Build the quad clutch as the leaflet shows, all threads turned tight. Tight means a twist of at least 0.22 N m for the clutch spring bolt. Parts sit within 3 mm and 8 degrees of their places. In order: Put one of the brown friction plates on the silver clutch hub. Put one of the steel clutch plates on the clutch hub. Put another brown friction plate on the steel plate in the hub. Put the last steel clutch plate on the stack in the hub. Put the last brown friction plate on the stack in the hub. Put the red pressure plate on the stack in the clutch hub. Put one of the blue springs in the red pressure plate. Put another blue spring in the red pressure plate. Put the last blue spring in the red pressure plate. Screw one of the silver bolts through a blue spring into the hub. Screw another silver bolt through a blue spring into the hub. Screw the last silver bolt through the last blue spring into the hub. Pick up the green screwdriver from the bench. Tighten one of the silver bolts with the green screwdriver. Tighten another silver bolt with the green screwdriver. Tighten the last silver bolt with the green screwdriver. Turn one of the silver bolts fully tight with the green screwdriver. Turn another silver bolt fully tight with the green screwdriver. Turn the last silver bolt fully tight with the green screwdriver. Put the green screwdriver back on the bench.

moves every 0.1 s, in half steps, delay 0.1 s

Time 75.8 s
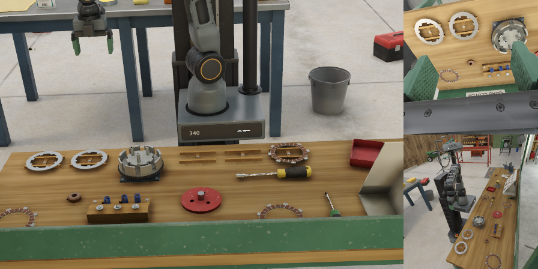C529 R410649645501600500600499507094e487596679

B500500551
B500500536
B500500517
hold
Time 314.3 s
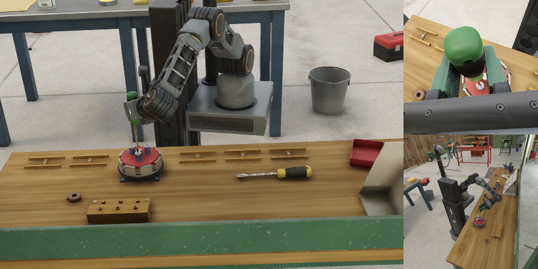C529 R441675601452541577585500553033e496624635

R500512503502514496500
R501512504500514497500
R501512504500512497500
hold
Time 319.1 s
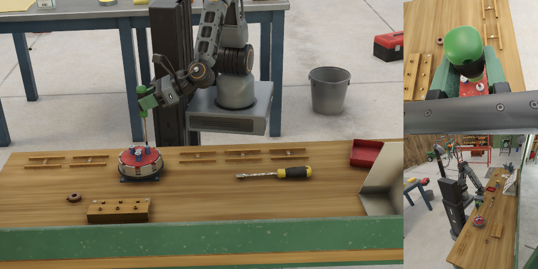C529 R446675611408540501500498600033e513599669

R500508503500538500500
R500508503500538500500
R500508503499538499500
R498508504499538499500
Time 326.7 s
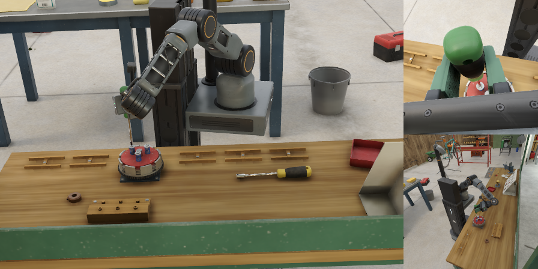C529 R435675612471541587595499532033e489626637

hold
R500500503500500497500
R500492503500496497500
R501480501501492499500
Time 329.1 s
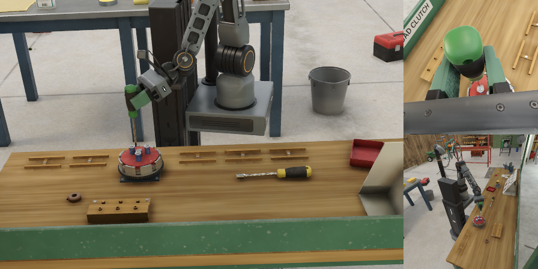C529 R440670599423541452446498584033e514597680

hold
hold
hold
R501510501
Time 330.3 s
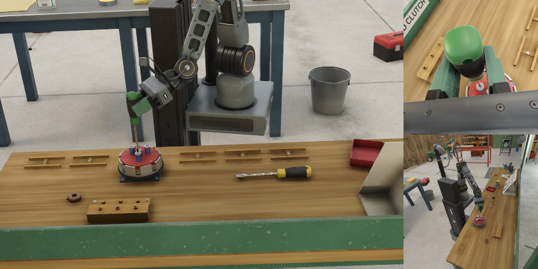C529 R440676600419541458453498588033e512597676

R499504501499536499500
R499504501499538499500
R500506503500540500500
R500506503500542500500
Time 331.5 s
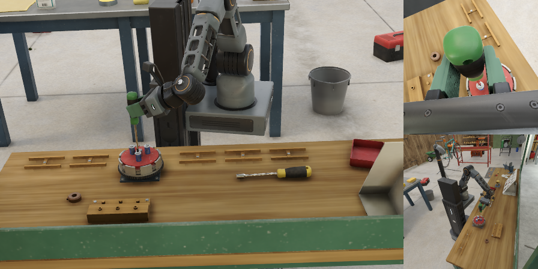C529 R440675601415541533535498593033e506608651

R500506506501540501500
R500506506501536501500
R500506506500530500500
R500506506501526499500
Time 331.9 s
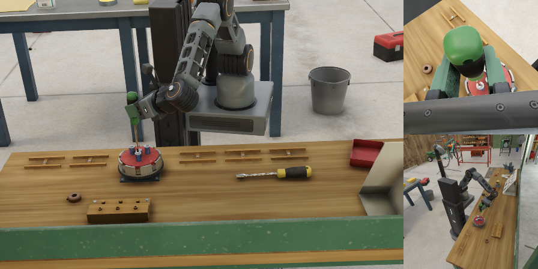C529 R441675601424541551555499583033e503613645

R500506506501524499500
R500506506503522500500
R500506506503522500500
R500506506501522499500
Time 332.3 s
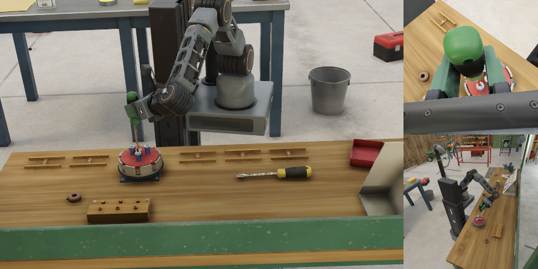C529 R441675601431540560565499576033e502616641

R500506506501522499500
R500506506501522499500
R500506506501522499500
R501506504501522499500
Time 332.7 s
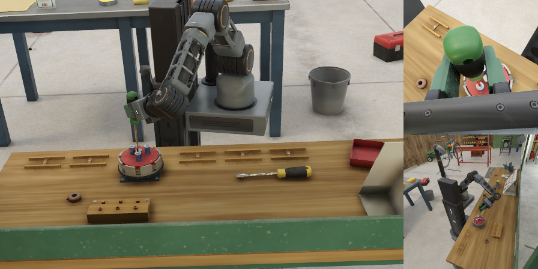C529 R441675601439540568574499567033e500619639

R501506504501522499500
R501506504501522499500
R500506506501518499500
hold
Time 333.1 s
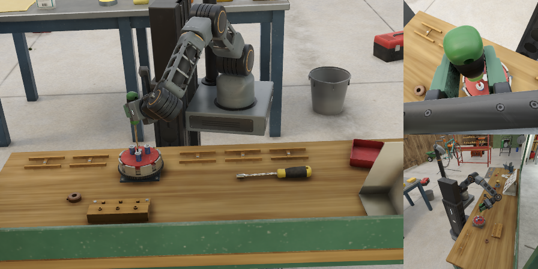C529 R441675601446540574580499560034e498622637

R501506504501510499500
hold
hold
R498500504501498499500
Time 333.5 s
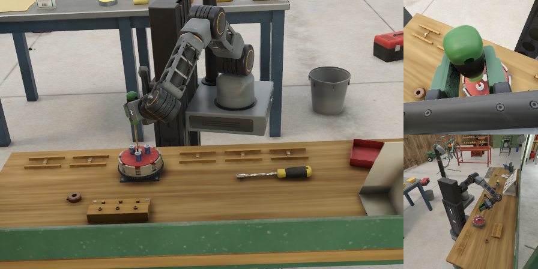C529 R441675601447540575581499558033e497622636

R498494504501492499500
R500482503501492499500
R501472504501492499500
R503478503501482499500
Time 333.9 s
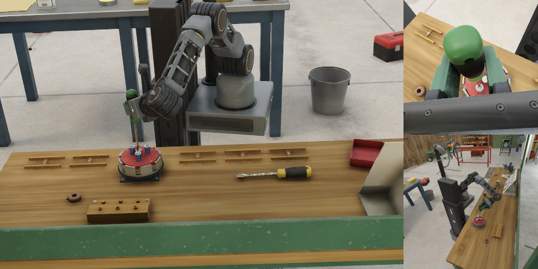C529 R441672602443540572578498563033e499619639

R504490507500472500500
R507496510500458500500
R507496513500446500500
R508496514500440500500
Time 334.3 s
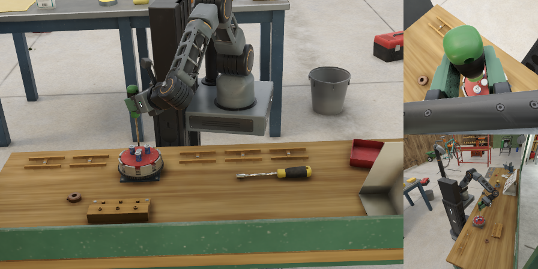C529 R442671604424540552556498583033e505610648

R508496514499438499500
R509496513499436499500
R509496513500436500500
R509496516500436500500
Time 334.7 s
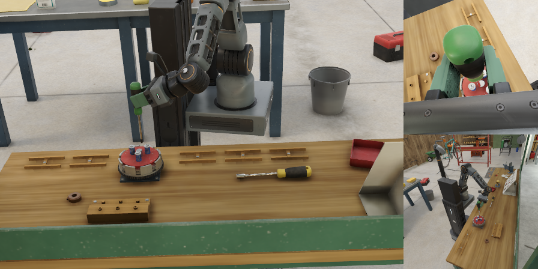C529 R444670607409540511512498599033e512600666

R508498514500438500500
R509498513500442500500
R509498510501450499500
R507498507501464499500
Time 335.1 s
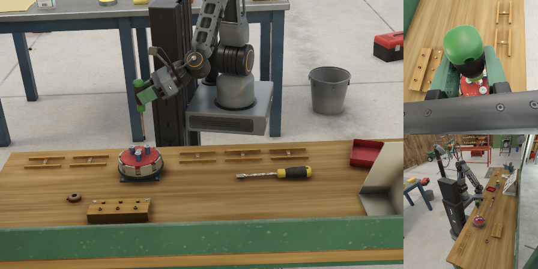C529 R445670609412541476473498596033e516596680

R505498506500476500500
R503498503500488500500
hold
hold
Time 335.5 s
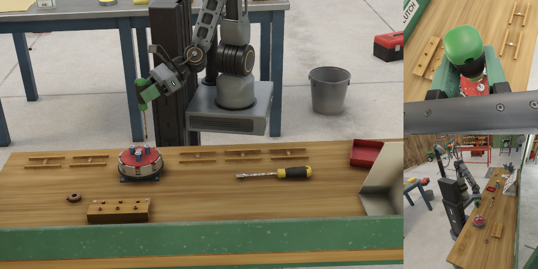C529 R446669611417542463459498591033e519596688

hold
R499510499500504503500
R501518499500506503500
R501524499
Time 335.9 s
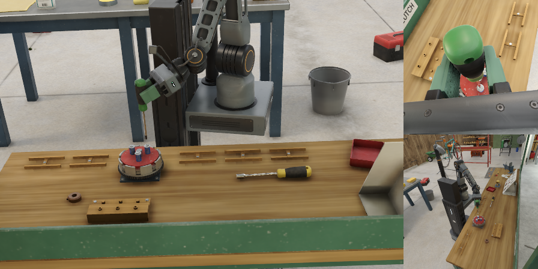C529 R446671610416541465461498592033e518596685

R500524500
R500522500500502500500
R500518500500504500500
R500510500500512500500
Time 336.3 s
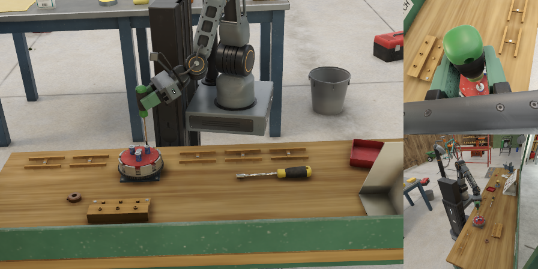C529 R446676610415540467463498593033e516596682

R499508501499520499500
R499508501499528499500
R499508501499532499500
R499508501500536497500
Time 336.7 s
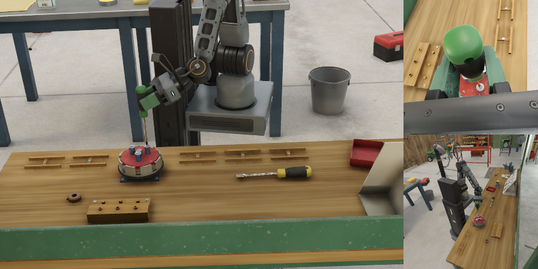C529 R446675611410540483480498598033e514597676

R499508501500540497500
R500508503500540500500
R500508503500540500500
R500508503499540499500
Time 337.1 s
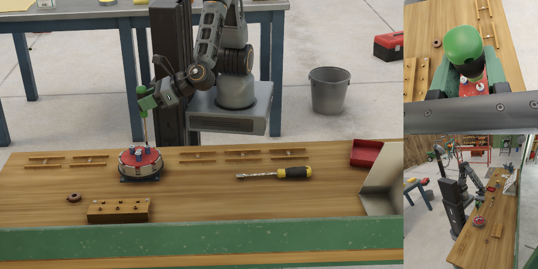C529 R446675611408540505504498600033e513599670

R500508503499540499500
R500508503500542500500
R500508503500542500500
R498508504500542500500
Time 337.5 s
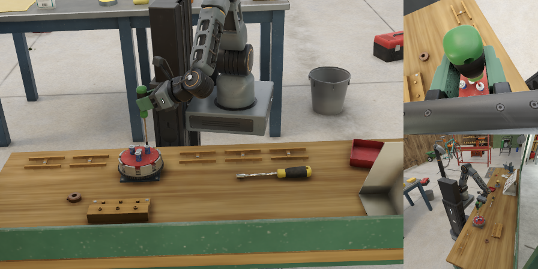C529 R446675611414540533535498594033e510603658

R498508504499540499500
R498508504499530499500
R498508504500522500500
R500508503500516500500
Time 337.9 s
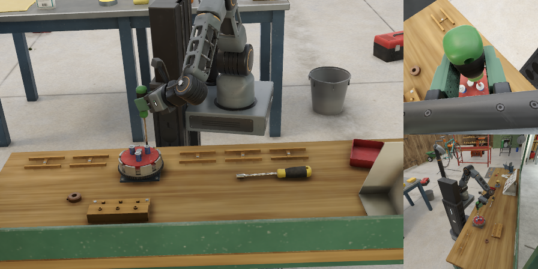C529 R447675611423540550554498584033e507607652

R498508504501516499500
R498508504501516499500
R498508504501516499500
R498508504501514499500
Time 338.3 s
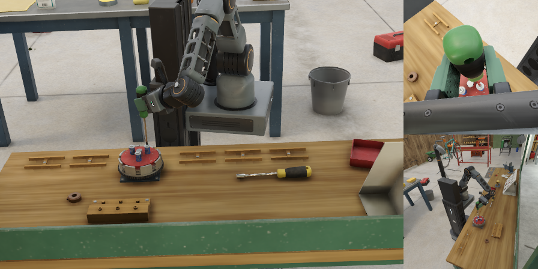C529 R447675611427540556561498579033e506608650

R498508504501514499500
R500508503501512499500
R501508504501512499500
R500508506500512500500
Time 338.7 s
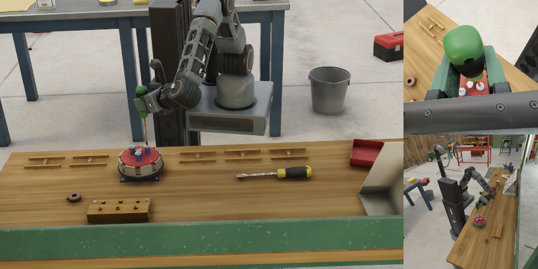C529 R447675611431540560565499576033e505610648

R498508504501512499500
R498508504501512499500
R498508504501510499500
R498508504501510499500
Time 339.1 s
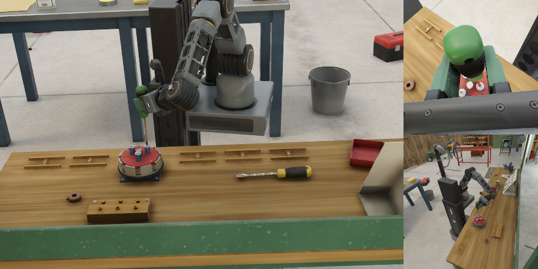C529 R447675611434540564569499572033e504611647

R500508503501510499500
R500508503501510499500
R500508506500510497500
R498508504500510497500
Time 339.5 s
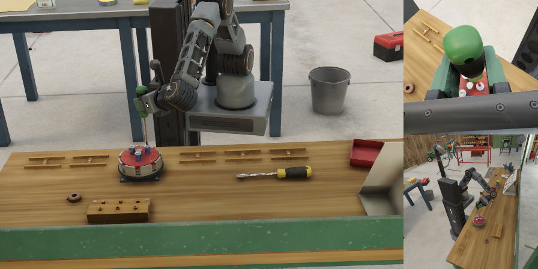C529 R447675611436539566571499570033e504611646

R500508503501510499500
R500508503501510499500
R500508506501510499500
R500508506500510497500
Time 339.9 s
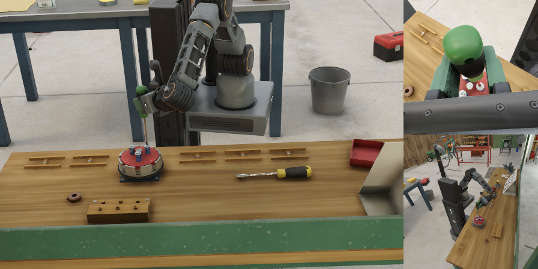C529 R447675611439540568574499567033e503612646

R500508503500510497500
R500508503501514499500
R501508504501520499500
R501508504500522497500
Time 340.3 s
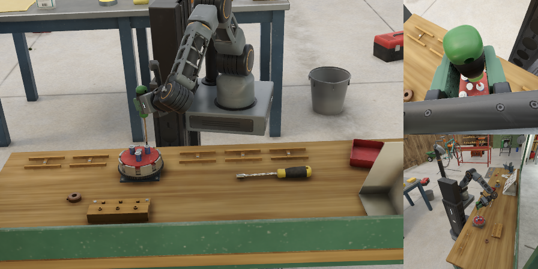C529 R447675612444540573579499561033e502614644

R501508504500520497500
R501508504501520499500
R501508504501522499500
R501508504500520497500
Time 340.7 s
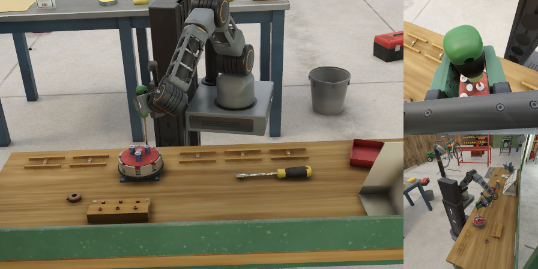C529 R447675612453540579586499552033e500616642

R500508503500516497500
R500508503500512497500
hold
R501508504
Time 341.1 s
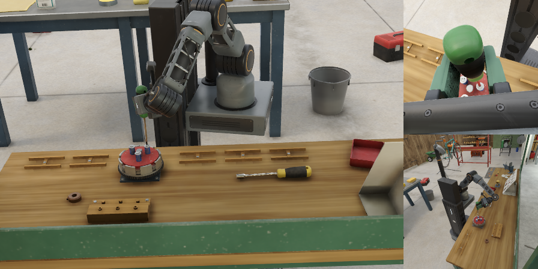C529 R447675612457540581588499547033e498617641

R501508504501506499500
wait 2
R500502503500500497500
R500496503500494497500
R500482503501492499500
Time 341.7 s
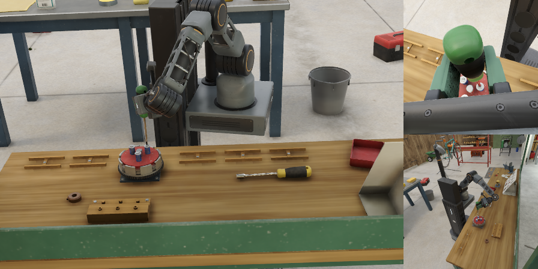C529 R447675612456540581588499548033e499617642

R499472501501490499500
R494480500501482499500
R489492500500470500500
R485496498500454500500
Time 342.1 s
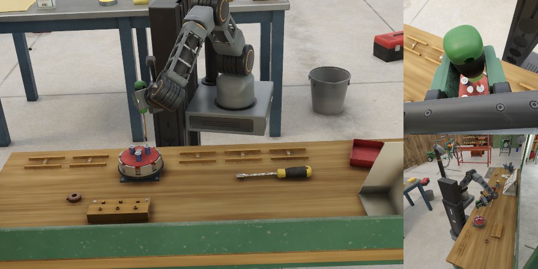C529 R446672612448540576582498558033e501613645

R480496499500444500500
R479496498500438500500
R479496498500436500500
R480496496500434500500
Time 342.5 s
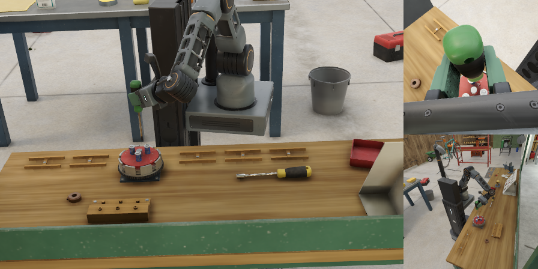C529 R441671612422540548551497586033e507605657

R479496498499434501500
R478496496500434500500
R478496496500436500500
R482496495500440500500
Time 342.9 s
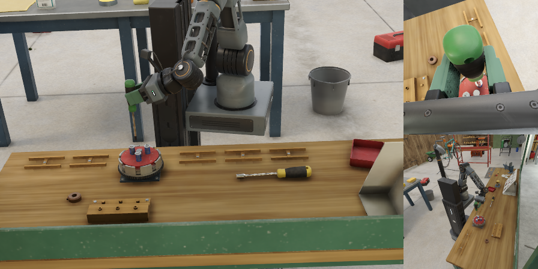C529 R437670611408540505505498600033e511598672

R487496498500448500500
R490498498500462500500
R493498501500476500500
R496498498500488500500
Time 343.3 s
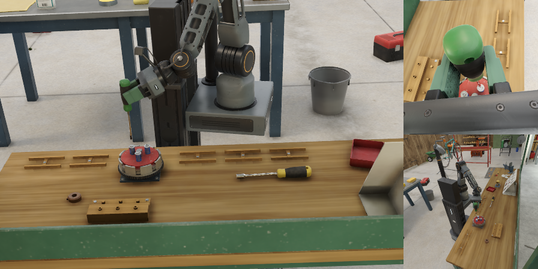C529 R434670610412540475471498596033e513597680

hold
R500500500
hold
R500502500500500500500
R500506500500496500500
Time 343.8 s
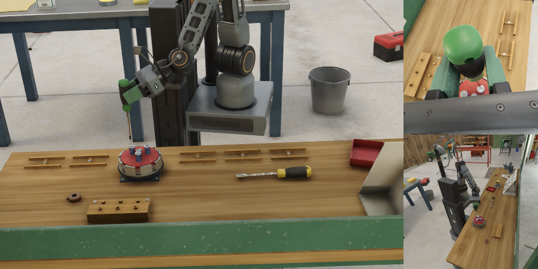C529 R434670610413540472468498595033e513597680

R501512501500492500500
R501518501499492499500
R501522499
R501524499
